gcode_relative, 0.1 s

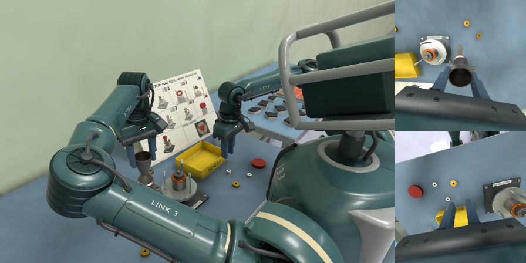R 388 -164 143, 0 -1 -100, 0 100 -1, 24. L 477 115 228, 0 0 -100, 25 97 0, 47. Base. Camera -29 497 672, 55 -67 -50, -77 -64 0

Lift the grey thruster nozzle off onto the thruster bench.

T1 G91 G1 X9.9 Y19.8 Z5.2
T2 G91 G1 X2.5 Y22.6 Z-7.4 A0.0 B0.0 C0.0 S38.0
